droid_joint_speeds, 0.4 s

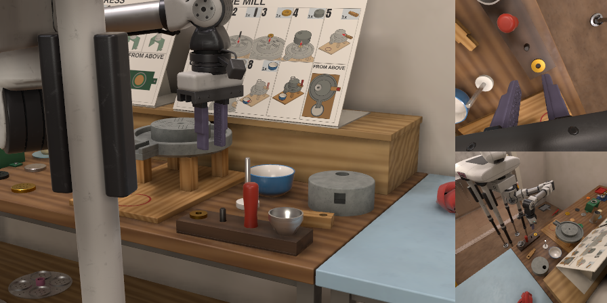R joints -45 99 74 130 73 97 31, 567 -127 165, 0 0 -100, -88 47 1, 29. Torso joints 572. Camera -526 -517 435, 92 30 -24, 31 -95 -1

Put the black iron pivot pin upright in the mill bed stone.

[0.09, -0.13, 0.34, 0.10, 0.32, -0.19, -0.12, 0.74, 0.000]
